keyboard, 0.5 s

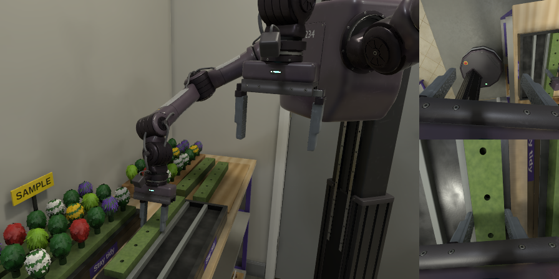R -151 474 751, -5 98 -19, -96 0 28, 49. L 111 129 477, 0 100 0, -88 0 48, 110. Base. Camera 546, 1 28 96, 100 -2 0

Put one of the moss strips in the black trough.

R> d1 z15
